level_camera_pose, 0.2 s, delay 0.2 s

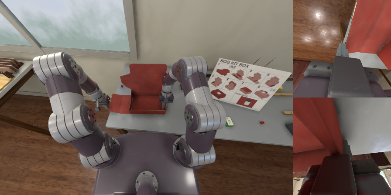R 135 686 348, 0 92 -39, 100 0 -2, 12. L -289 675 355, 8 100 -1, 100 -8 -2, 0. Base. Head 0 57. Camera 714, 0 84 55, 100 0 0
R534672337500592461600500498012 L428669339508600499600492498000 B500500500 E500500

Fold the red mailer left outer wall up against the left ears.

R533674336500591459600500499007 L439660339535593498593464498000
